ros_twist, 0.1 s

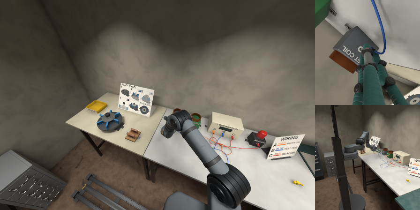R 696 297 60, 81 -2 -58, -58 1 -81, 16. Base. Camera 19 201 842, 71 29 -64, 37 -93 0

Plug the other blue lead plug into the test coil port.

twist: {linear: {x: 0.027, y: 0.002, z: -0.001}, angular: {x: 0.00, y: 0.00, z: 0.00}}
gripper: {position: 0.000}
cmd_vel: {linear: {x: 0.000, y: 0.000}, angular: {z: 0.00}}
